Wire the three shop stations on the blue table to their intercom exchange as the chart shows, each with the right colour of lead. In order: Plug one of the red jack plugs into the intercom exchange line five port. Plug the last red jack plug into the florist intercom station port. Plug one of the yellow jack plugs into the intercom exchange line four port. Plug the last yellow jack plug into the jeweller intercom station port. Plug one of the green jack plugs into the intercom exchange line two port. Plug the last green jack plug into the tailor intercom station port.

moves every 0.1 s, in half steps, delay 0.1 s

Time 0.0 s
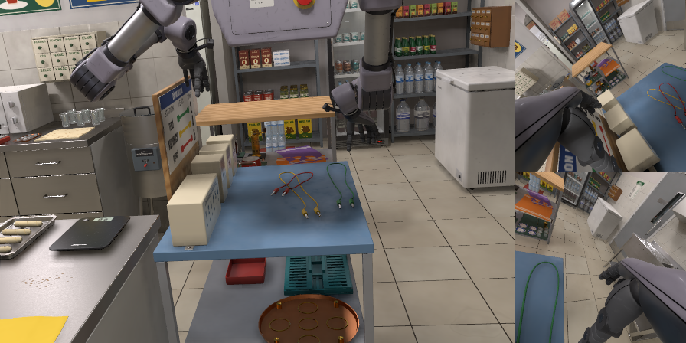C517 R583617684500600503567498574096t515488623i526605624m505606625r484606622l460602603e576555582 L452553649500600500492500400096t515512623i526395624m505394625r484394622l460398603e394529570

hold
Rm500498500
Rm500481499r501490501l500498501
Rm500456485r504458494l505476507
Rm500445462r505437467l511447495
Ri500499500m500458456r504449447l512439467
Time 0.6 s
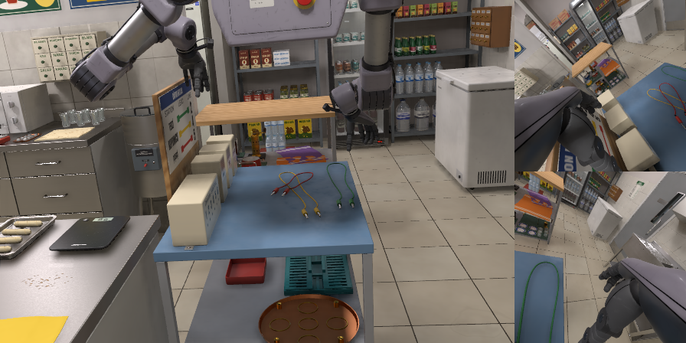C517 R583617684500600503567498574086t515488623i526605624m505573618r486578620l463587609e576555582 L452553649500600500492500400096t515512623i526395624m505394625r484394622l460398603e394529570

Rm500482469r501477457l507461453
Rr500496479l502489465
Ri500501500m500499494r500499493l499502485
Ri500499501m500500495r500500495l500501494
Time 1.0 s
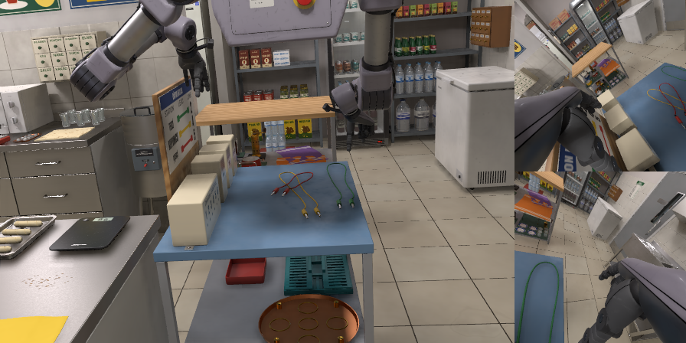C517 R583617684500600503567498574071t515488623i526604625m505544579r489540571l473537564e576555582 L452553649500600500492500400096t515512623i526395624m505394625r484394622l460398603e394529570

R500498500t500503501i499492501
R500494500t500507501i499488501
R500494500t500510501i499488500
R500496500t500511500i499489495
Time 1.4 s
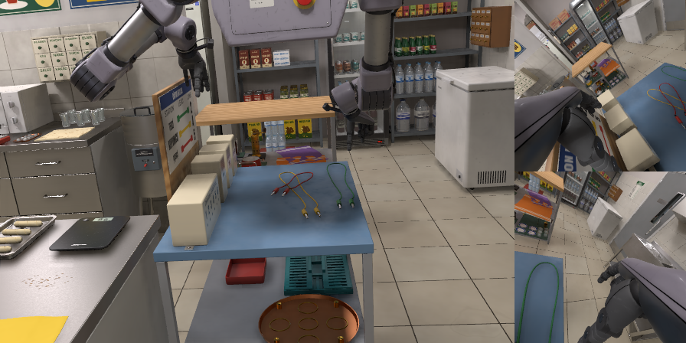C517 R583617684500600503567498574062t515493624i525595626m505544574r489540567l473537560e576555582 L452553649500600500492500400096t515512623i526395624m505394625r484394622l460398603e394529570

Rt500510498i499490491
Rt500511493i499490487
Rt500511489i499491489
Rt500510486i499491493
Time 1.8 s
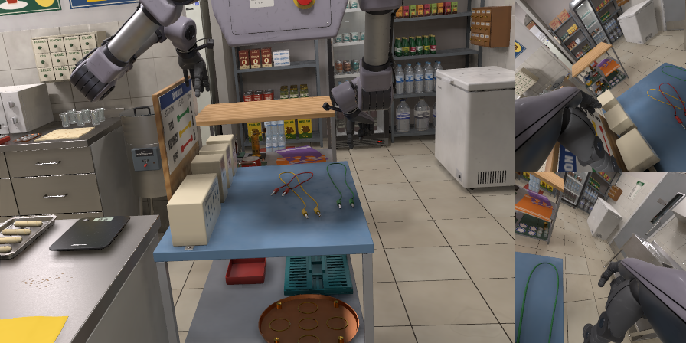C517 R583617684500600503567498574040t515507620i524580614m505544574r489540567l473537560e576555582 L452553649500600500492500400096t515512623i526395624m505394625r484394622l460398603e394529570

Rt500510490i499490497
R506500501t500510495i499490499
R521504502505504497500t500511499i499495500
R548508502513508493500t500505500i499495500
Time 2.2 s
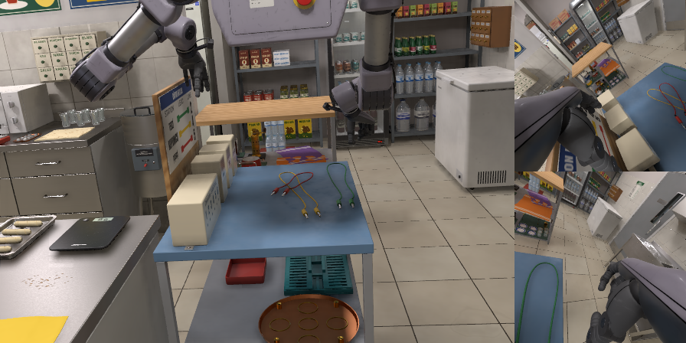C517 R584617684500600504567497574021t515520609i523568610m505544574r489540567l473537560e576555582 L452553649500600500492500400096t515512623i526395624m505394625r484394622l460398603e394529570

R579512500519510489500t500502500
R606514497525510487500t500501500i500498500
R633510496533510484500t500502500
R652506492539510482500t500504500
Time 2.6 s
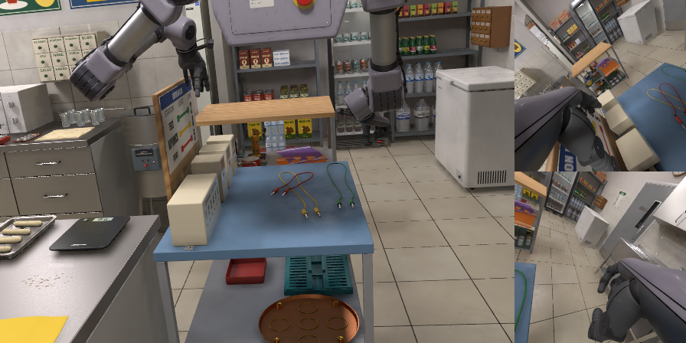C517 R602619685508598518572481567015t515525609i522565610m505544574r489540567l473537560e583556579 L452553649500600500492500400096t515512623i526395624m505394625r484394622l460398603e394529570

R660496486542504482500t500501499i500498499r500500499
R666488477543496484500i500500499
R665480465542486487500t500501500i500501500
R659474455540478494500i500501500
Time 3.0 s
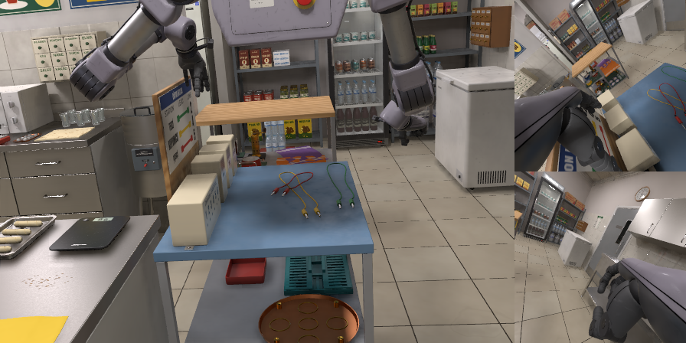C517 R635617683519587545569455558012t515526608i522564609m505544574r489540566l473537560e599555572 L452553649500600500492500400096t515512623i526395624m505394625r484394622l460398603e394529570

R642470445532470499500
R629470429520464508500
R614470416508460514500
R604470405497460520500
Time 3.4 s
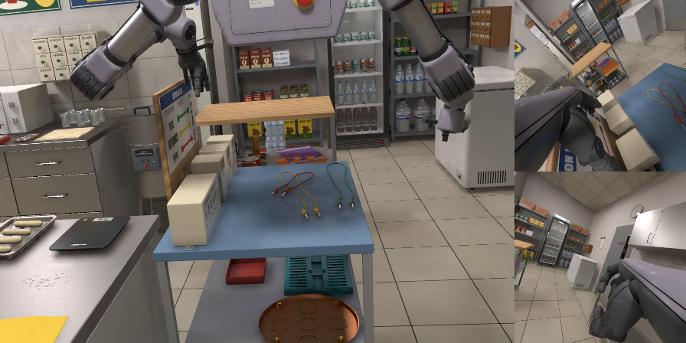C517 R663611671505577563556445562011t516528609i523565609m505544574r489540566l473537560e619548561 L452553649500600500492500400096t515512623i526395624m505394625r484394622l460398603e394529570

R595470395483462524500
R584472388473468527500
R578470382465476530500
R570468385461484528500
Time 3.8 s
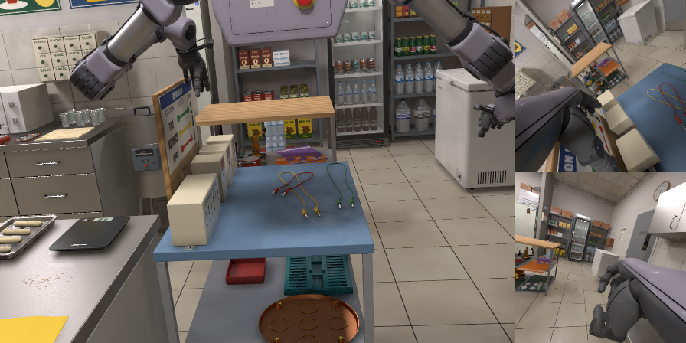C517 R682605646474584548546467583011t516528609i523565609m505544574r489540566l473537560e639531550 L452553649500600500492500400096t515512623i526395624m505394625r484394622l460398603e394529570

R560466395460490526500
R551466407462494522500
R541468424468498518500
R531476441475500513500
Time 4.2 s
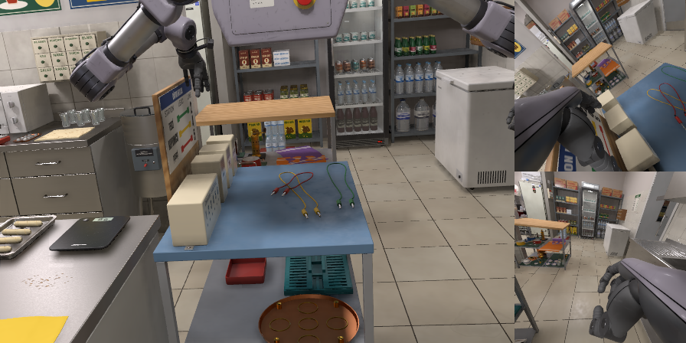C517 R692599627460588526545494589011t516528609i523565609m505544574r489540566l473537560e646522547 L452553649500600500492500400096t515512623i526395624m505394625r484394622l460398603e394529570

R521482460481502508500
R509490481
hold
hold
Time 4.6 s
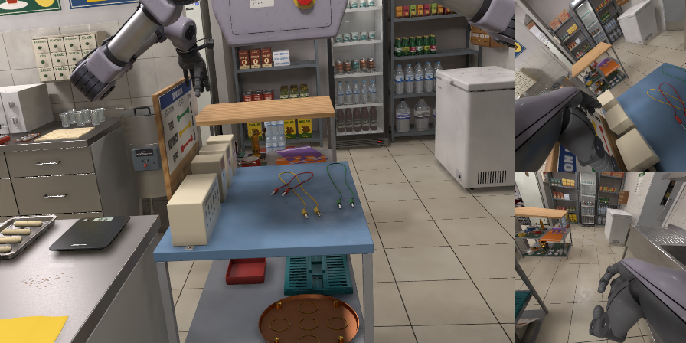C517 R696595620456588517545506589011t516528609i523565609m505544574r489540566l473537560e649517546 L452553649500600500492500400096t515512623i526395624m505394625r484394622l460398603e394529570

hold
hold
B499498504
B496490514
B491479529
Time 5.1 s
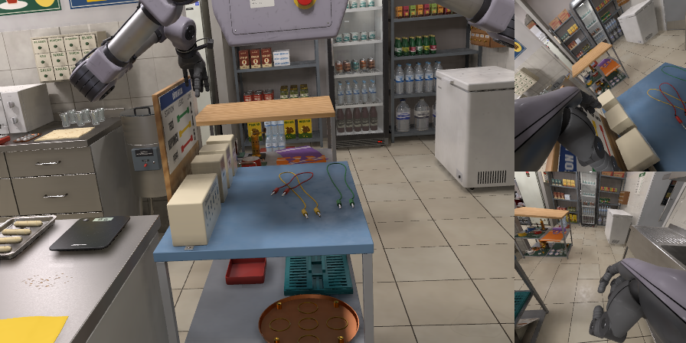C517 R695596621456588516545506589011t516528609i523565609m505544574r489540566l473537560e649517546 L451553648500600500493500400096t515512623i526395624m505394625r484394622l460398603e394529570

B487468545
B484459558
B482452568
B481448574
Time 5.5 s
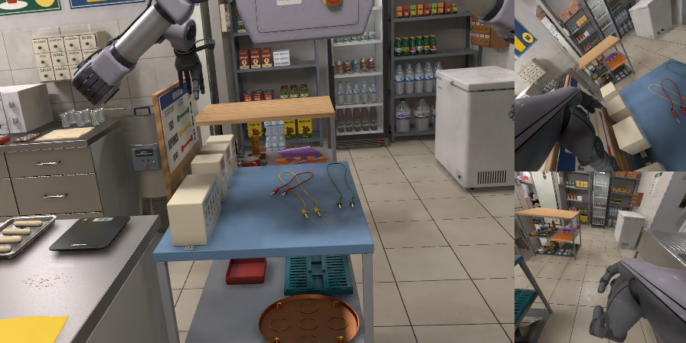C517 R696596638454588510532506594011t516528609i523565609m505544574r489540566l473537560e659517556 L451553632500600500506500400096t515512623i526395624m505394625r484394622l460398603e402529551

B480446577
B481447575
B482450570
B484457560
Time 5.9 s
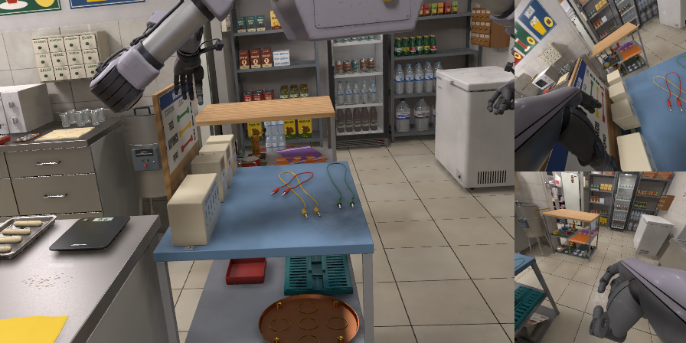C517 R693596665453588500511506599011t516528609i523565609m505544574r489540566l473537560e673517577 L454553607500600500527500404096t515512623i526395624m505394625r484394622l460398603e424529517

B487466549
B490475537
B495487519
B497496508
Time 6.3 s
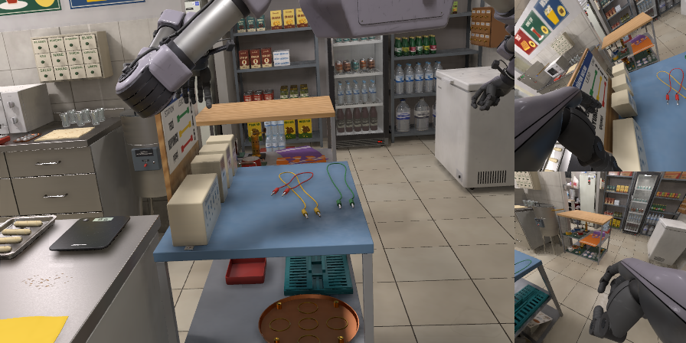C517 R688596682453588494498506600011t516528609i523565609m505544574r489540566l473537560e681517594 L459553593500600500540500408096t515512623i526395624m505394625r484394622l460398603e443529497

B497500508
B494501516
B491500526
B487500535
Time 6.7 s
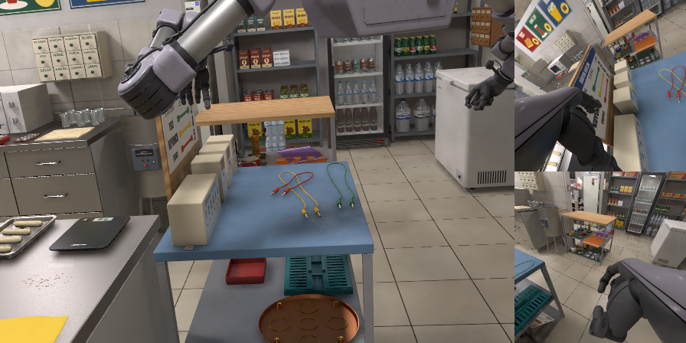C517 R683596684453588492495506600011t516528609i523565609m505544574r489540566l473537560e680517596 L458553588500600500543500410096t515512623i526395624m505394625r484394622l460398603e446529493

B483499544
B480499553
B478499560
B476499566
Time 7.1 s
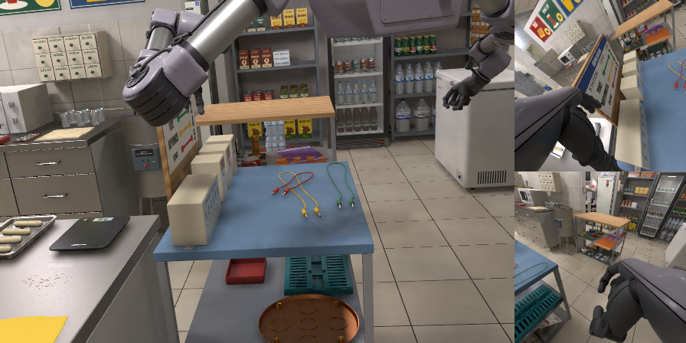C517 R665596692455588486482506598011t516528609i523565609m505544574r489540566l473537560e674517604 L454553567500600500554500416096t515512623i526395624m505394625r484394622l460398603e454529473

B474499571
B472498577
B470498581
B469498584
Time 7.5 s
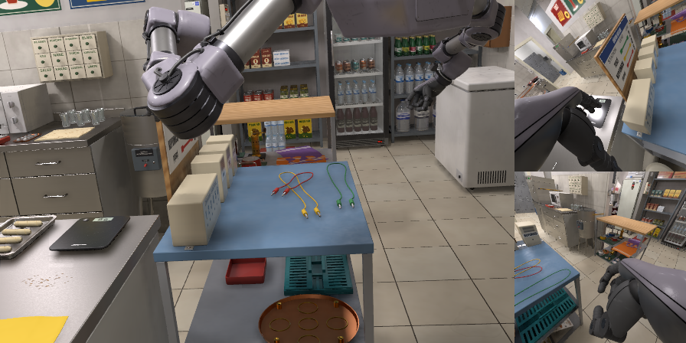C517 R630596700459588476460506591011t516528609i523565609m505544574r489540566l473537560e657517617 L453553529500600500572500431096t515512623i526395624m505394625r484394622l460398603e478529434

B469498586
B468498588
B468498588
B468498587
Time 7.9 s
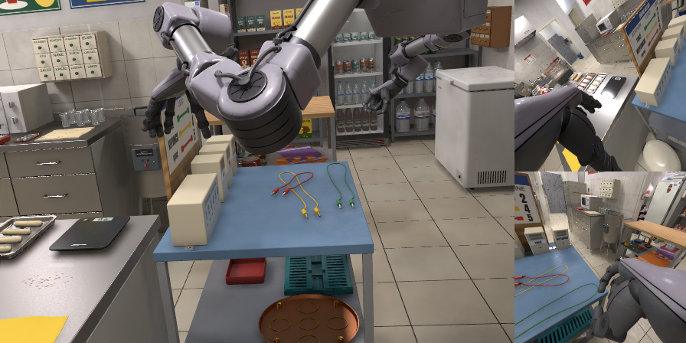C517 R596596699465588468441506580011t516528609i523565609m505544574r489540566l473537560e644517623 L461553494500600500585500448096t515512623i526395624m505394625r484394622l460398603e501529411

B470498584
B470498582
B472498577
B474499572
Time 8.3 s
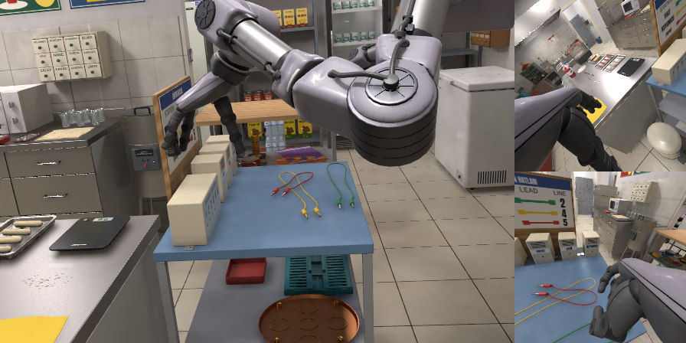C517 R560596690474588460423506564011t516528609i523565609m505544574r489540566l473537560e624517628 L478553459500600500595500470096t515512623i526395624m505394625r484394622l460398603e538529387

B476499567
B477499562
B480499554
B483500546
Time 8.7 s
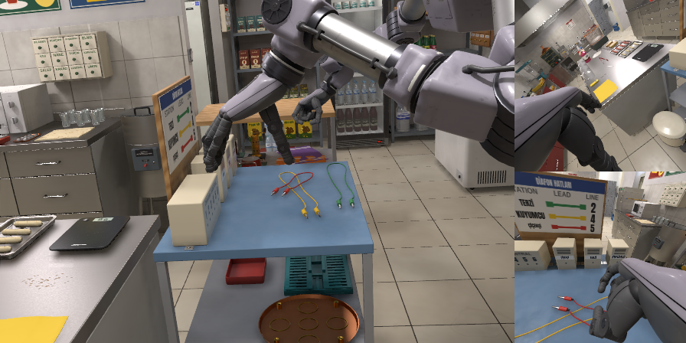C517 R535596678482588456413506548011t516528609i523565609m505544574r489540566l473537560e608517628 L497553435500600500599500488096t515512623i526395624m505394625r484394622l460398603e570529375

B486500538
B489500529
B493500520
B496500511
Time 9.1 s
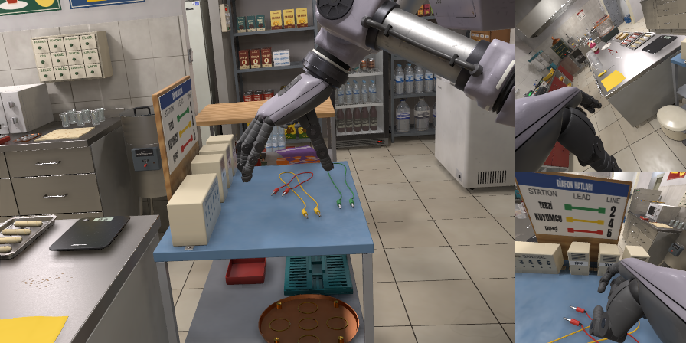C517 R522596669487588455408506539011t516528609i523565609m505544574r489540566l473537560e599517627 L510553424500600500600500499096t515512623i526395624m505394625r484394622l460398603e590529371

hold
hold
hold
hold
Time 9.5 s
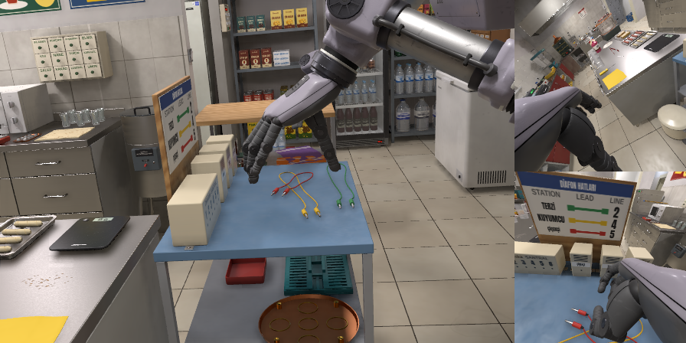C517 R521596668487588455408506538011t516528609i523565609m505544574r489540566l473537560e598517627 L511553422500600500600500500096t515512623i526395624m505394625r484394622l460398603e594529371

hold
hold
R487494495
R460482489500498500500
R436468482500496500500
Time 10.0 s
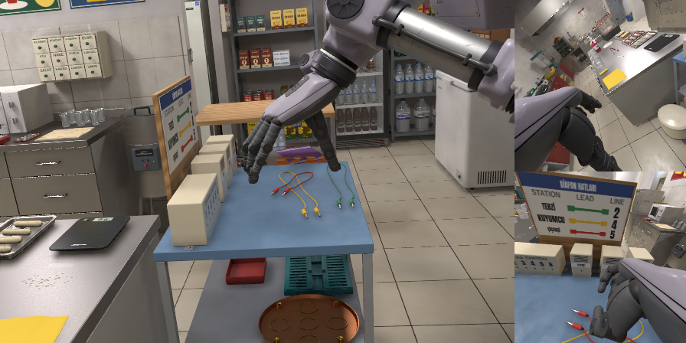C517 R519595667487588455408506538011t516528609i523565609m505544574r489540566l473537560e598517627 L511553422500600500600500500096t515512623i526395624m505394625r484394622l460398603e594529371

R433466482
R459478490
R485492496
hold
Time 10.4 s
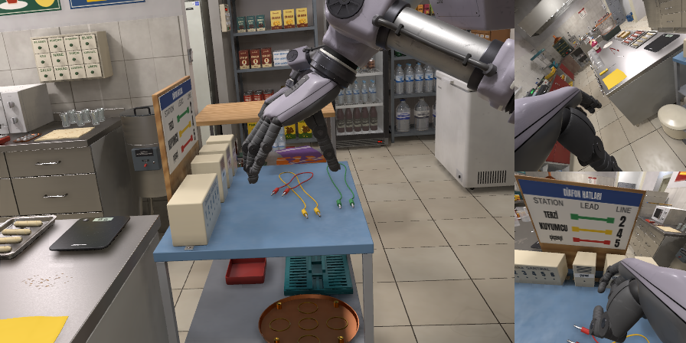C517 R508589664488588454407506537011t516528609i523565609m505544574r489540566l473537560e592519625 L511553422500600500600500500096t515512623i526395624m505394625r484394622l460398603e594529371

hold
hold
R500506500 L500506500
R500516500e497516500 L500516500e500516500
R500528500e500530500 L500528500e499530498
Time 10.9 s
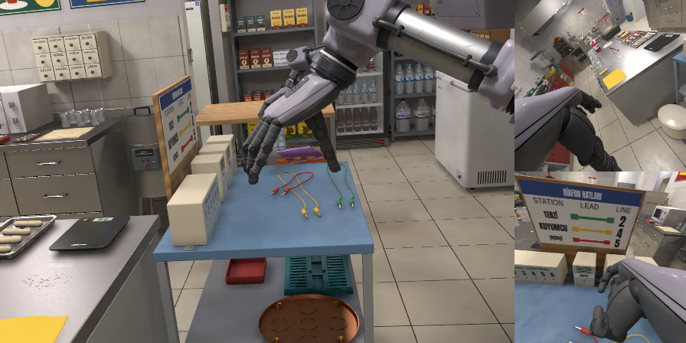C517 R508590664488588455407506537011t516528609i523565609m505544574r489540566l473537560e592519625 L511554422500600500600500500096t515512623i526395624m505394625r484394622l460398603e594530371

R501540502e501540502 L500540500e499540498
R501548502e496546498 L500546500e503544500
R500554500e491550494 L500554500e505548504
R499550498e495548496 L500550500e504546502
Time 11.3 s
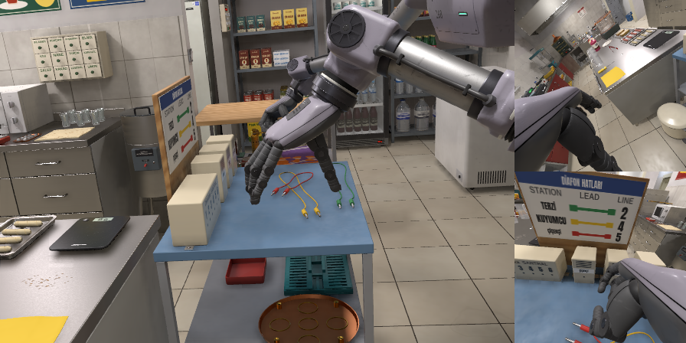C517 R508599665488588455407506537011t516528609i523565609m505544574r489540566l473537560e591526625 L511562422500600500600500500096t515512623i526395624m505394625r484394622l460398603e594537371

R500544500e499544498 L500546500e500544500
R500542500e500544500 L500542500e499542498
R500542500e501542502 L500540500e499542498
R500542500e500542500 L500542500e499542498
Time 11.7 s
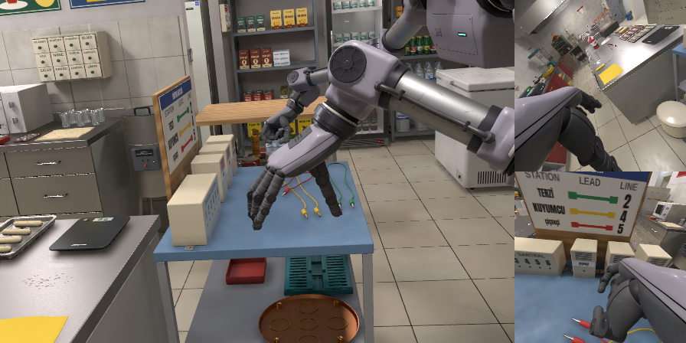C517 R508608664488588454407506537011t516528609i523565609m505544574r489540566l473537560e591536624 L511572423500600500600500500096t515512623i526395624m505394625r484394622l460398603e594546372

R500544500e497544500 L500544500e500544500
R500542500e500544500 L500544500e500542500
R500538500e501540502 L500538500e499540498
R500542500e500542500 L500542500e499542498
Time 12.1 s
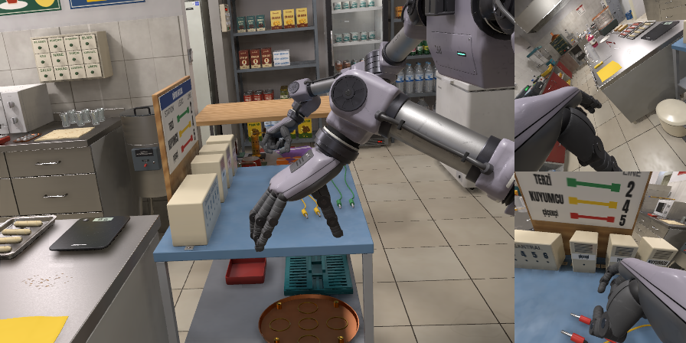C517 R508617664488588455407506537011t516528609i523565609m505544574r489540566l473537560e590544624 L511580422500600500600500500096t515512623i526395624m505394625r484394622l460398603e594555372

R500544500e499544498 L500544500e500542500
R500540500e500540500 L500540500e499540498
R500542500e500542500 L500542500e500542500
R500538500e501540502 L500538500e499540498
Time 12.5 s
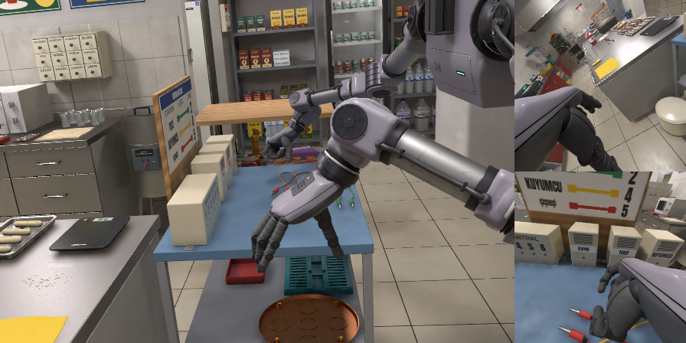C517 R508625664488588454407506537011t516528609i523565609m505544574r489540566l473537560e590553624 L511589422500600500600500500096t515512623i526395624m505394625r484394622l460398603e594564372

R500542500e500542500 L500542500e500542500
R500540500e500542500 L500540500e499540498
R500542500e500542500 L500542500e499542498
R500536500e505538504 L500536500e496538498
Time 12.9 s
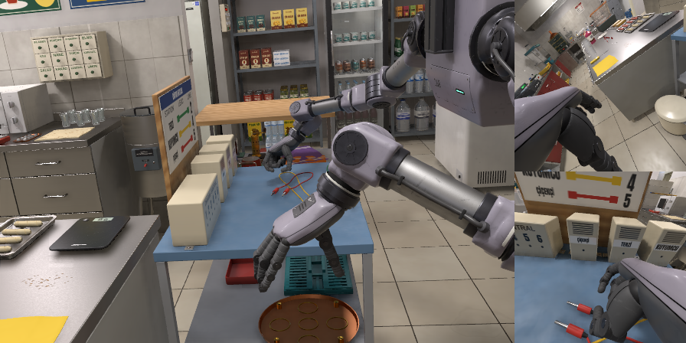C517 R508634664488588454407506537011t516528609i523565609m505544574r489540566l473537560e591561624 L511597422500600500600500500096t515512623i526395624m505394625r484394622l460398603e594572372

R500526500e509530506 L500524500e494532495
Re506516505 L500512500e495518496
hold
hold
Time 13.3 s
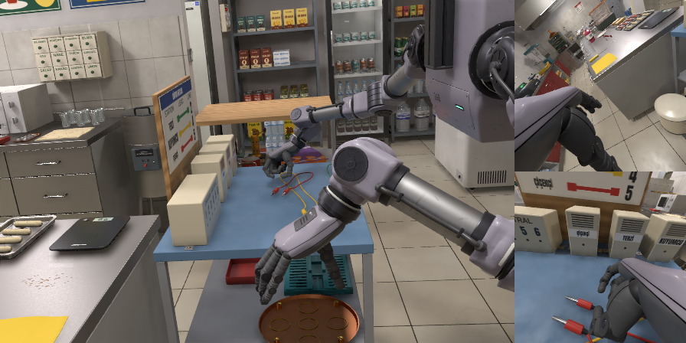C517 R508638664488588455407506537011t516528609i523565609m505544574r489540566l473537560e592568625 L511602422500600500600500500096t515512623i526395624m505394625r484394622l460398603e593578371

R500502500
hold
hold
R494512492
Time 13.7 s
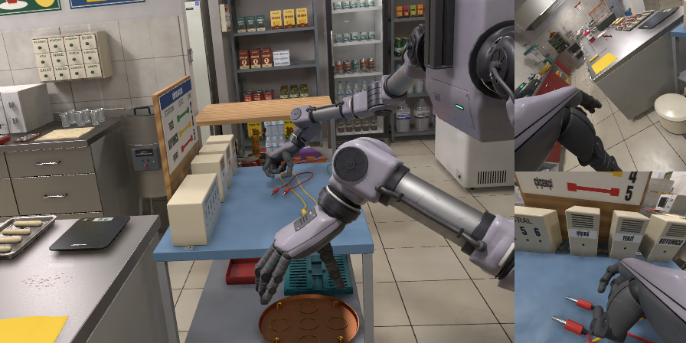C517 R508638664488588455407506537011t516528609i523565609m505544574r489540566l473537560e592568625 L511602422500600500600500500096t515512623i526395624m505394625r484394622l460398603e594578371

R486526481
R483538473
R486540478
R489534488
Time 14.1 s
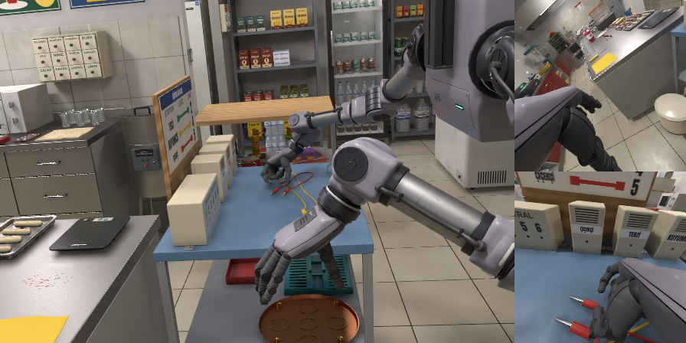C517 R506644661488588454407506537011t516528609i523565609m505544574r489540566l473537560e590571623 L511602422500600500600500500096t515512623i526395624m505394625r484394622l460398603e594578371

R492522499
R492514503
R492510503
R493512500
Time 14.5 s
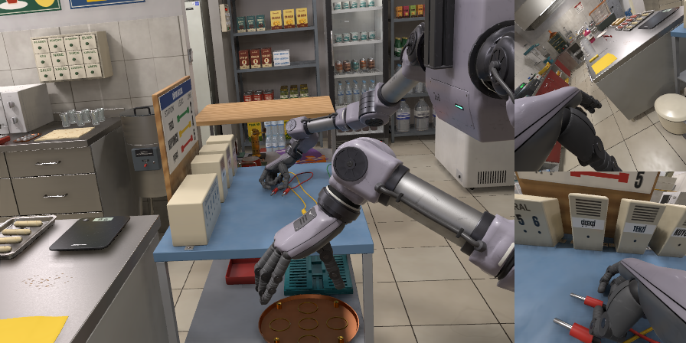C517 R504648660488588454407506537011t516528609i523565609m505544574r489540566l473537560e585574620 L511602423500600500600500500096t515512623i526395624m505394625r484394622l460398603e594578371

R494512502500500500500
hold
R497506500
hold
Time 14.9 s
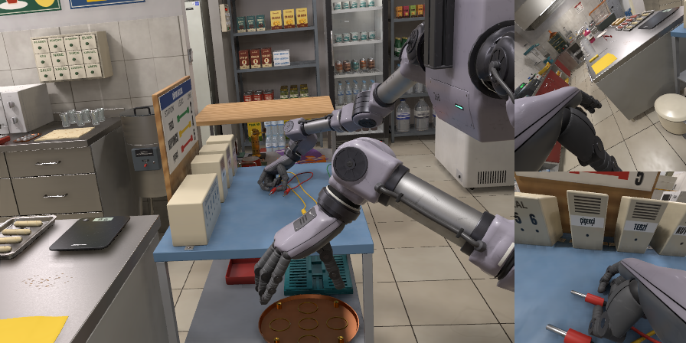C517 R503649661488588454407506537011t517528608i523565609m505544574r489540566l473537560e579574618 L511602423500600500600500500096t515512623i526395624m505394625r484394622l460398603e594578371

Rt498501501
hold
Rt497501501
hold
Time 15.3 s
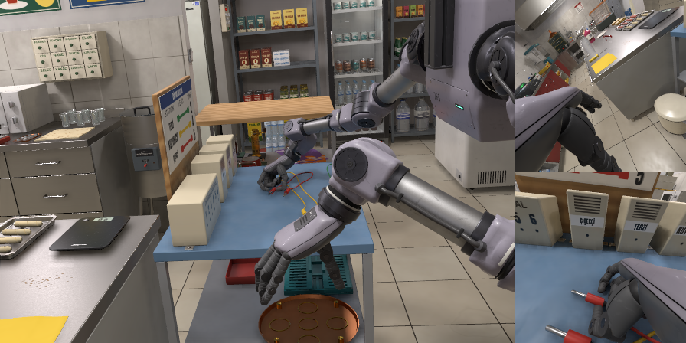C517 R503649661488588454407506537011t517528608i523565609m505544574r489540566l473537560e579574618 L511602423500600500600500500096t515512623i526395624m505394625r484394622l460398603e594578371

hold
hold
hold
Rt499503501i500497501
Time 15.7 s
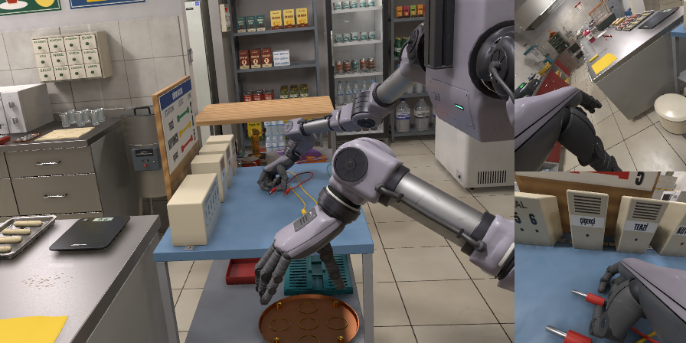C517 R503649661488588454407506537011t516528608i523565609m505544574r489540566l473537560e579574618 L511602422500600500600500500096t515512623i526395624m505394625r484394622l460398603e594578371

Rt499504501i499496501
Ri499495500
Ri500495500
Rt499502501i500495500
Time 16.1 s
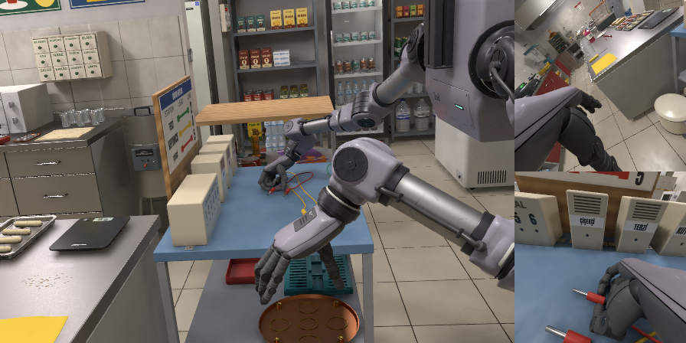C517 R503649661488588454407506537006t517531608i522560610m505544574r489540566l473537560e579574618 L511602423500600500600500500096t515512623i526395624m505394625r484394622l460398603e594578371

Ri500495500
Rt499499500i500499499
Rt500503498i500496497m500500498r500500499l500501498
Rt500507497i500493495m500500497r500500497l500500497
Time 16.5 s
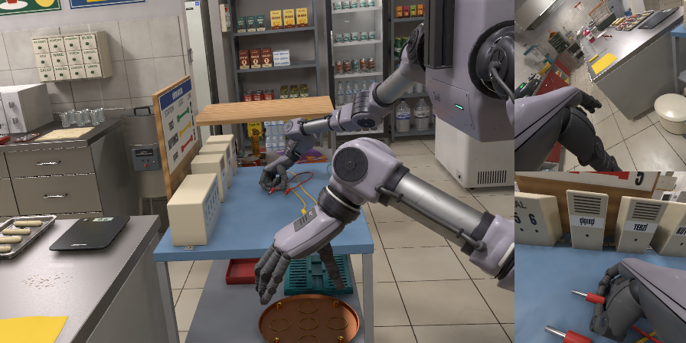C517 R503649661488588454407506537004t517531608i522557610m505544574r489540566l473537560e579574618 L511602423500600500600500500096t515512623i526395624m505394625r484394622l460398603e594578371

R503504498t500509497i499492495m500500497
R502492499t500510498i499491496m500500497r500500497l500500498
R502476499m500500497r500500497l500500498
R500460500t501506498i499493497m500500497l500500498
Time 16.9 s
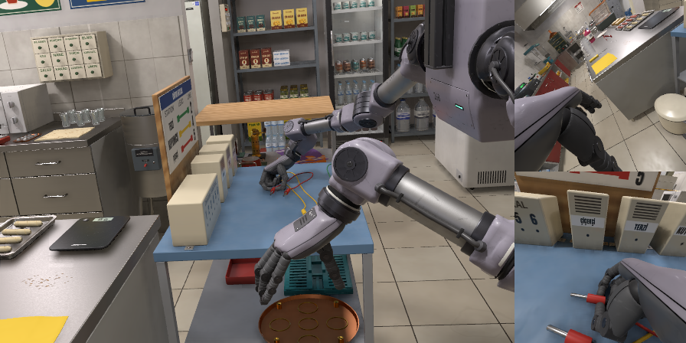C517 R503648660488588454407506537002t515533607i522556609m505544570r489540562l473538556e580574618 L511602422500600500600500500096t515512623i526395624m505394625r484394622l460398603e594578371

R501452502t502503499i500496498m500500497r500500497l500500498
R500454500m500500497r500501497l500501498
R500462500m500500497l500501498
R500478497t502505498m500500497r500501498l500501498
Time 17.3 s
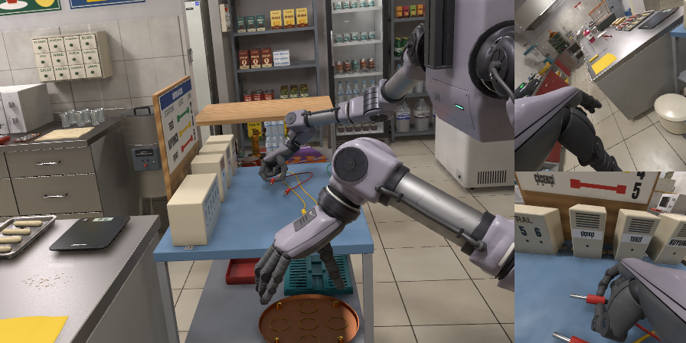C517 R503639661488588455407506537003t515532608i522556609m505544566r488541558l473538554e588571623 L511602422500600500600500500096t515512623i526395624m505394625r484394622l460398603e594578371

R500490500t502504498i500497498r500501498l500501498
R500498500m500501498r500501499
Rr500501499l500501499
Rt501503499i500496498r500501500
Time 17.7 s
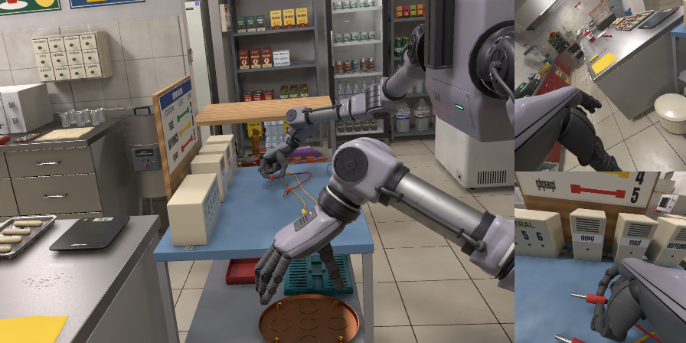C517 R503637660488588454407506537003t516533607i522556609m505545563r488542556l472539551e590569624 L511602422500600500600500500096t515512623i526395624m505394625r484394622l460398603e594578371

R500500500
R494492495500506500500t501507498i499492496m500500501r500500501l500500501
R486484483500516500500t502511495i499489493
R476478473499526498500t502512495r500501500l500501500
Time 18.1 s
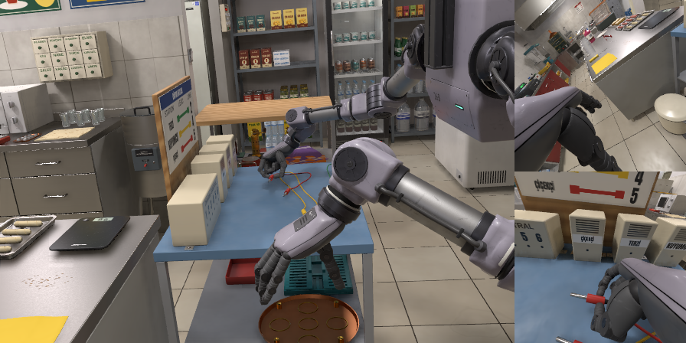C517 R501636659486588455409506541002t515533608i522555609m505545564r488542557l472540552e593569625 L511602422500600500600500500096t515512623i526395624m505394625r484394622l460398603e594578371

R468476469498534497500t503515494i499487492m500500499
R459476473499538496500t504517493i499485491
R456486483500538493500t505519491i499482489r500500499l500500499
R460494485499540491500t505521489i498480486
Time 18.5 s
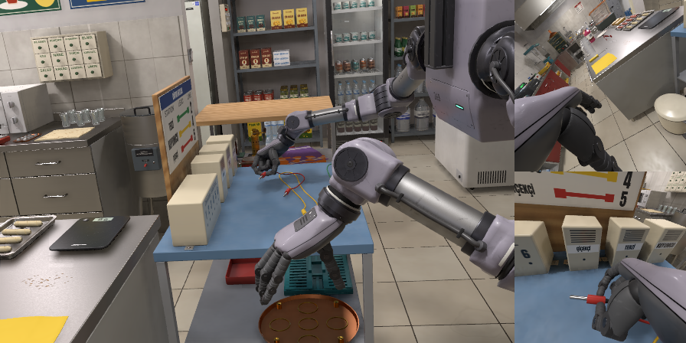C517 R495632655479589459420509559001t515534608i522555609m505545563r488543557l472541551e597570625 L511602422500600500600500500096t515512623i526395624m505394625r484394622l460398603e594578371

R465498478500542493500t506523486i499478483
R475502469501542494500t506525484i498477481
R485506454503540498500
R493508439503540500500
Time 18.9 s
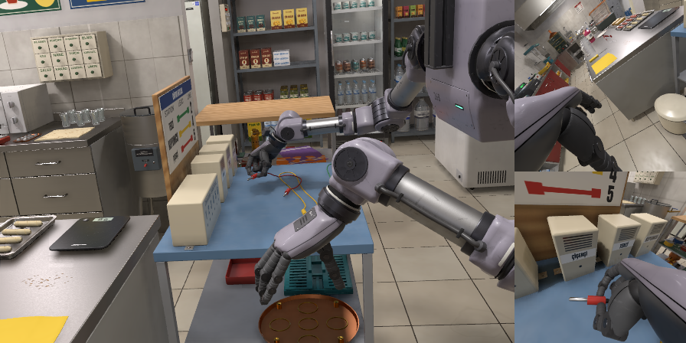C517 R489631650473590465441513579000t513535608i522555609m505545563r488543556l472540551e594579618 L511602422500600500600500500096t515512623i526395624m505394625r484394622l460398603e594578371

R501508426505540504500t509524485i498478482
R504508413503540505500
R503504404503542508500
R495502397502542506500
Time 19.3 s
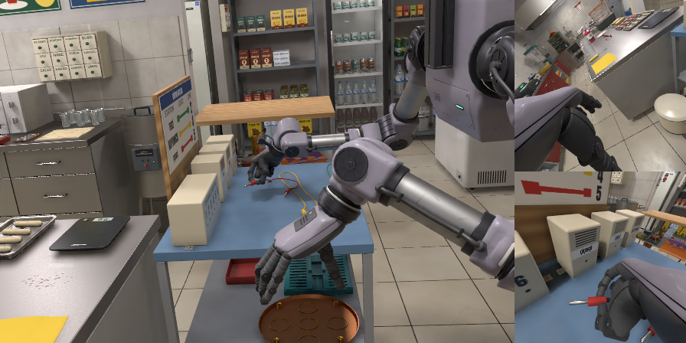C517 R488632635462590477465509593000t511535607i522554609m505545563r488543556l472540551e597590608 L511602423500600500600500500096t515512623i526395624m505394625r484394622l460398603e594578371

R490498397502540506500
R479498399501540504500
R474502405501540504500
R463514431501540502500t511524485
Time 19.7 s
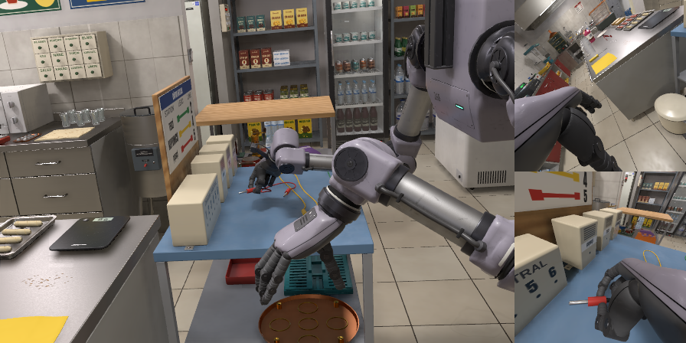C517 R485632613452588493497507600000t511535607i522554609m505545563r488543556l472540551e588607577 L511602422500600500600500500096t515512623i526395624m505394625r484394622l460398603e594578371

R455528461500538500500
R455532485500532500500
R465528496500524500500t510520488i499481486m500500499
R480520500500514500500t510516491i499484490r500500499
